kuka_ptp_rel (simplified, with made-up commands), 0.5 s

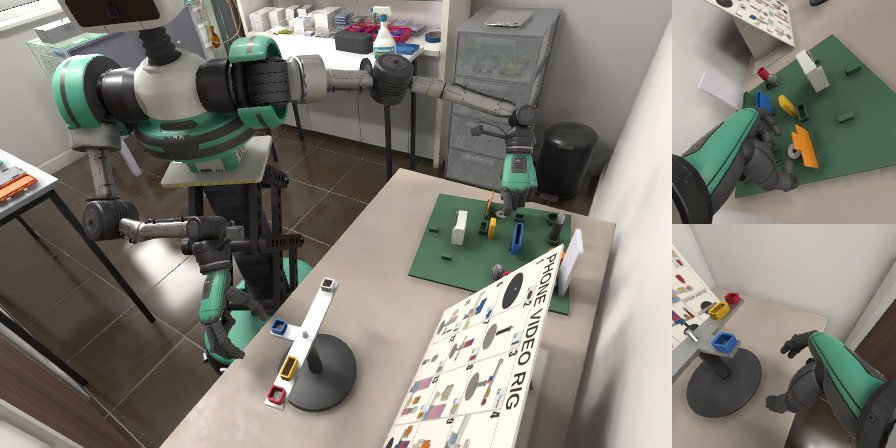R joints 46 -2 -68 90 -4 -77 106, 486 198 83, 21 54 -82, 93 -36 0, 72, tips 15 3 124, 24 90 126, 6 91 125, -10 40 66, -21 39 60. L joints 118 118 -125 41 135 -73 -95, 98 768 38, 1 -1 -100, -99 15 -1, 25, tips 16 -19 106, 16 -74 107, 6 -43 74, -10 -40 66, -22 -39 59. Torso joints 269. Base. Camera 869 474 721, -72 -14 -68, -7 99 -12

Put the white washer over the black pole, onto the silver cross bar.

R: PTP_REL {A1 0.07, A2 -0.05, A3 0.03, A4 -0.01, A5 0.04, A6 -0.06, A7 -0.05}
R: GRIP(72.2)
L: PTP_REL {A1 1.02, A2 0.29, A3 -0.36, A4 0.09, A5 -0.81, A6 0.20, A7 -0.09}
L: GRIP(25.0)
